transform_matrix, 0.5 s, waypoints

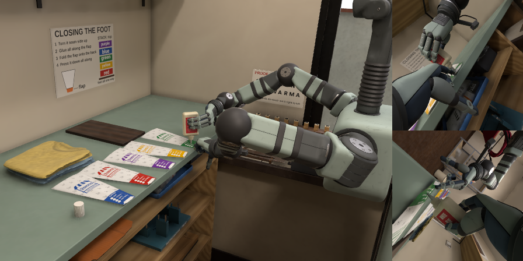R 623 -36 880, 73 63 -26, -66 76 1, 23, tips 12 18 105, 18 54 106, 3 53 106, -11 53 103. L 555 0 782, 44 -27 -86, -73 45 -52, 61, tips 12 10 103, 13 -91 103, 5 -37 63, -9 -34 55. Base. Camera 78 1109 1331, 39 -85 -35, -90 -43 4
right matrix: -0.202 -0.655 0.728 0.623 -0.164 0.755 0.634 -0.036 -0.965 0.009 -0.260 0.880; gripper: 0.023; thumb: 0.012 0.018 0.105; index: 0.018 0.054 0.106; middle: 0.003 0.053 0.106; ring: -0.011 0.053 0.103
left matrix: -0.522 -0.729 0.442 0.555 -0.853 0.450 -0.265 0.000 -0.006 -0.516 -0.857 0.782; gripper: 0.061; thumb: 0.012 0.010 0.103; index: 0.013 -0.091 0.103; middle: 0.005 -0.037 0.063; ring: -0.009 -0.034 0.055
base: 0.000 0.000 0.000

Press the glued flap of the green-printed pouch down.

right matrix: -0.206 -0.655 0.727 0.623 -0.165 0.755 0.634 -0.036 -0.965 0.011 -0.263 0.878; gripper: 0.008; thumb: 0.014 0.033 0.102; index: 0.017 0.046 0.103; middle: 0.004 0.048 0.104; ring: -0.011 0.051 0.102
left matrix: -0.523 -0.733 0.435 0.554 -0.853 0.454 -0.259 -0.006 -0.007 -0.507 -0.862 0.783; gripper: 0.060; thumb: 0.013 0.010 0.104; index: 0.013 -0.089 0.104; ring: -0.009 -0.033 0.056
